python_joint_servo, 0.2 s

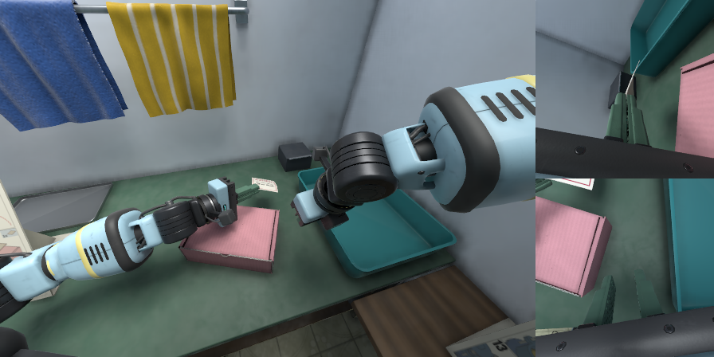R joints 151 24 -118 119 91 -56 64, 468 -52 943, 30 16 -94, 48 -88 0, 25. L joints 74 50 -62 121 11 -26 -28, 563 91 927, 73 -66 -18, -26 -2 -97, 0. Torso joints 372. Base. Head 7 41. Camera 210 10 1282, 75 9 -66, 12 -99 0
right.servo_j([2.637, 0.423, -2.056, 2.080, 1.580, -0.969, 1.123])
right.gripper.move(0.025)
left.servo_j([1.292, 0.866, -1.080, 2.109, 0.188, -0.457, -0.485])
left.gripper.move(0.000)
torso.move(0.372)
base.move(0.000, 0.000, 0.000)
head.move(0.120, 0.720)

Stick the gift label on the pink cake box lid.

left.servo_j([1.180, 1.021, -1.033, 2.239, 0.156, -0.357, -0.459])
head.move(0.119, 0.720)
